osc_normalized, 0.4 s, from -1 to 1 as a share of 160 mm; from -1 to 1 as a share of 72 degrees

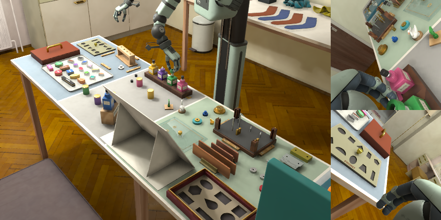R 473 -486 116, 9 -2 -100, 99 -8 9, 24, tips 12 21 105, 20 57 106, 5 58 106, -8 34 55. L 461 300 108, -4 -1 -100, 43 -90 -1, 17, tips 12 -23 104, 20 -52 105, 5 -53 105, -8 -36 47. Base. Camera 1173 1754 942, -35 -75 -56, -91 42 0

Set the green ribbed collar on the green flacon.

[0.000, 0.000, 0.000, 0.000, 0.000, 0.000, 0.39, 0.000, 0.000, 0.000, 0.000, 0.000, 0.000, 0.000, 0.000, 0.000, 0.000, 0.000, 0.000, 0.001, 0.006, -0.112, 0.000, 0.000, 0.000, 0.94, 0.000, 0.000, 0.000, 0.000, 0.000, 0.000, 0.000, 0.000, 0.000, 0.000, 0.000, 0.000, 0.000, 0.000, 0.000]
